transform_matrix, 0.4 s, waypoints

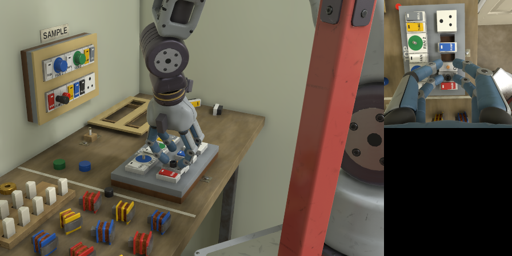R 686 98 850, 21 -25 -95, -76 -65 0, 18, tips 18 -17 146, 18 17 146, -18 17 146, -18 -18 147. Base. Camera -35 469 1265, 80 -45 -40, -47 -88 5
matrix: 0.610 -0.763 0.213 0.686 -0.723 -0.646 -0.245 0.098 0.325 -0.005 -0.946 0.850; gripper: 0.018; thumb: 0.018 -0.017 0.146; index: 0.018 0.017 0.146; middle: -0.018 0.017 0.146; ring: -0.018 -0.018 0.147
base: 0.000 0.000 0.000

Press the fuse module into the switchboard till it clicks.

matrix: 0.610 -0.763 0.213 0.689 -0.723 -0.646 -0.245 0.096 0.325 -0.005 -0.946 0.827; thumb: 0.018 -0.018 0.147; index: 0.018 0.018 0.146; middle: -0.018 0.017 0.147
